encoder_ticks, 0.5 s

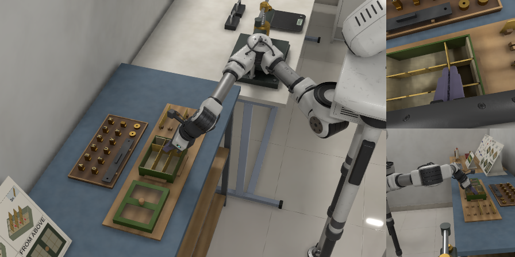R joints 36 104 -97 122 -120 73 89, 753 178 48, 60 5 -79, 8 -100 0, 1. Torso joints 556. Camera 212 1261 1314, 27 -67 -70, -93 -38 0
2461,3236,947,3431,688,2877,3064,1,556

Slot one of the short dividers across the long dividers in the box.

2460,3233,944,3431,683,2877,3066,20,556
